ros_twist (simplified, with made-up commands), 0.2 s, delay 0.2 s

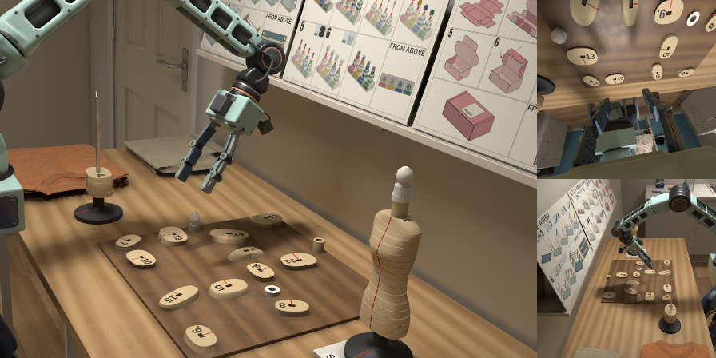R 440 -62 186, -58 -12 -80, 20 -98 0, 68. Base. Camera -115 -1189 634, 51 79 -33, 85 -52 7

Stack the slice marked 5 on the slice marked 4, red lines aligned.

twist: {linear: {x: 0.018, y: -0.208, z: -0.144}, angular: {x: -0.03, y: 0.01, z: -0.36}}
gripper: {position: 0.068}
cmd_vel: {linear: {x: 0.000, y: 0.000}, angular: {z: 0.00}}
